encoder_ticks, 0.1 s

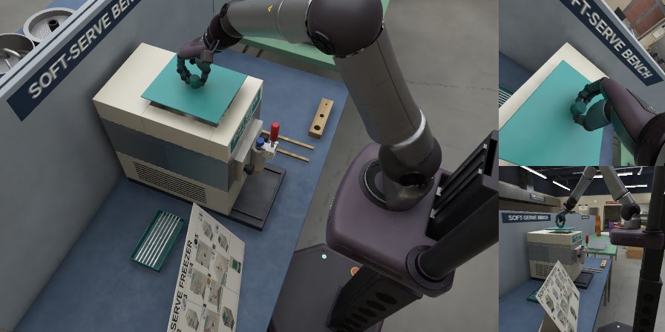R joints -20 35 -43 98 -111 -34 112, 612 -63 487, 0 0 -100, 100 10 0, 19, tips 16 29 124, 25 64 125, 7 63 125, -10 42 56, -22 42 51. Torso joints 900. Base. Camera 171 535 1188, 22 -50 -83, -89 -46 4
1816,2448,1558,3165,783,1658,3323,19,16,29,124,25,64,125,7,63,125,-10,42,56,-22,42,51,900,0,0,2048

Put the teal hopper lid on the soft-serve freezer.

1822,2450,1563,3164,790,1657,3313,5,18,53,116,22,52,121,6,50,120,-11,42,56,-21,41,52,900,0,0,2048
